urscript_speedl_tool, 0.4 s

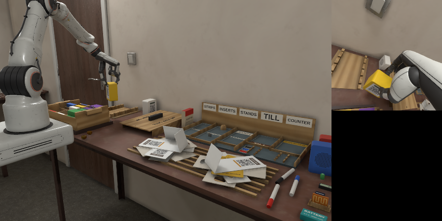R -346 222 1602, 1 100 0, 89 -1 45, 28, tips 21 33 176, 21 101 178, 9 64 89, -15 61 80, -31 59 73. Base. Camera 470, 0 25 97, 100 2 0

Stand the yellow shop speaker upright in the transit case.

speedl(in_tool([0.077, -0.209, 0.000, 0.00, -0.01, -0.57]), a=5)
rq_move(231)
set_thumb([0.000, 0.000, 0.000])
set_index([0.000, 0.000, 0.000])
set_middle([0.000, 0.000, 0.000])
set_ring([0.000, 0.000, 0.000])
set_little([0.000, 0.000, 0.000])
set_base([0.000, 0.000, 0.000])
